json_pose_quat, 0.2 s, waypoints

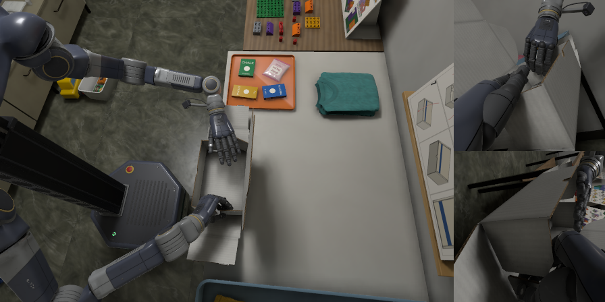R 557 -110 37, 61 2 -79, -11 99 -5, 0, tips 16 38 124, 21 52 125, 4 52 125, -12 49 122, -28 50 110. L 521 107 19, 4 -57 -82, -37 76 -54, 26, tips 55 -104 74, 26 -140 102, 5 -151 105, -18 -145 98, -39 -123 86. Base. Camera 654 -251 901, -11 38 -92, 99 9 -8
{"right": {"position": [0.557, -0.110, 0.037], "rotation": [0.320, -0.058, 0.946, -0.008], "gripper": 0.000, "thumb": [0.016, 0.038, 0.124], "index": [0.021, 0.052, 0.125], "middle": [0.004, 0.052, 0.125], "ring": [-0.012, 0.049, 0.122], "little": [-0.028, 0.050, 0.110]}, "left": {"position": [0.521, 0.107, 0.019], "rotation": [0.036, 0.186, -0.936, 0.295], "gripper": 0.026, "thumb": [0.055, -0.104, 0.074], "index": [0.026, -0.140, 0.102], "middle": [0.005, -0.151, 0.105], "ring": [-0.018, -0.145, 0.098], "little": [-0.039, -0.123, 0.086]}, "base": [0.000, 0.000, 0.000]}

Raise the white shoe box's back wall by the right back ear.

{"right": {"position": [0.559, -0.111, 0.033], "rotation": [0.317, -0.057, 0.947, -0.009], "thumb": [0.020, 0.049, 0.120], "index": [0.020, 0.048, 0.123], "middle": [0.004, 0.051, 0.125], "ring": [-0.011, 0.044, 0.120]}, "left": {"position": [0.522, 0.106, 0.011], "rotation": [0.044, 0.189, -0.936, 0.295], "gripper": 0.028, "thumb": [0.055, -0.103, 0.075], "index": [0.027, -0.142, 0.098], "middle": [0.005, -0.153, 0.101], "little": [-0.041, -0.124, 0.084]}}
